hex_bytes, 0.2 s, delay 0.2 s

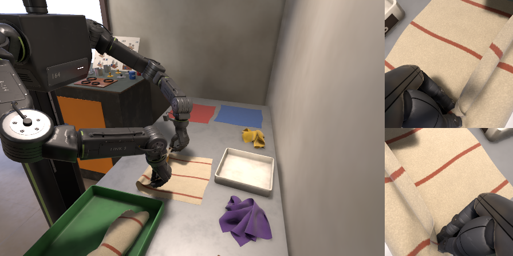R -123 529 589, -55 82 15, 83 54 13, 0, tips 11 37 105, 19 42 105, 5 43 108, -11 38 102, -23 40 92. L -74 530 778, -56 82 15, -66 -54 52, 0, tips 12 -32 105, 16 -42 105, 2 -38 106, -11 -38 102, -24 -40 92. Base. Camera 1383, 1 48 88, 100 -3 0

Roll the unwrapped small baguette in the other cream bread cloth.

7F481C83882A8107FFFFF8008008008008008008008008008008008008008008007EE7E88347D180E7FBFFF800800800800800800800800800800800800800800800800800800
